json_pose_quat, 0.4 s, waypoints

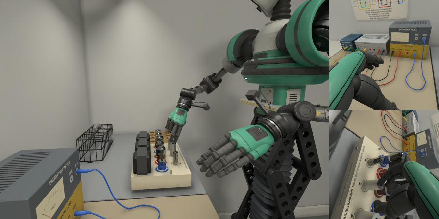R 390 -86 137, 30 -12 -95, 33 94 -1, 34, tips 15 21 124, 23 70 124, 6 72 125, -10 40 66, -22 39 60. L 339 280 201, 50 -32 -80, -78 -57 -25, 96, tips 15 12 123, 21 -106 124, 4 -106 125, -13 -107 122, -28 -104 102. Base. Camera 507 685 411, -9 -98 -18, -100 10 -1
{"right": {"position": [0.390, -0.086, 0.137], "rotation": [0.160, 0.165, 0.973, -0.034], "gripper": 0.034, "thumb": [0.015, 0.021, 0.124], "index": [0.023, 0.070, 0.124], "middle": [0.006, 0.072, 0.125], "ring": [-0.010, 0.040, 0.066], "little": [-0.022, 0.039, 0.060]}, "left": {"position": [0.339, 0.280, 0.201], "rotation": [0.020, 0.830, -0.462, 0.312], "gripper": 0.096, "thumb": [0.015, 0.012, 0.123], "index": [0.021, -0.106, 0.124], "middle": [0.004, -0.106, 0.125], "ring": [-0.013, -0.107, 0.122], "little": [-0.028, -0.104, 0.102]}, "base": [0.000, 0.000, 0.000]}

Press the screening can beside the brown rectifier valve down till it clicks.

{"right": {"position": [0.390, -0.088, 0.119], "rotation": [0.157, 0.165, 0.973, -0.041], "gripper": 0.037, "index": [0.024, 0.075, 0.126], "ring": [-0.010, 0.041, 0.066], "little": [-0.021, 0.039, 0.059]}, "left": {"position": [0.340, 0.279, 0.201], "rotation": [0.020, 0.830, -0.462, 0.311]}}
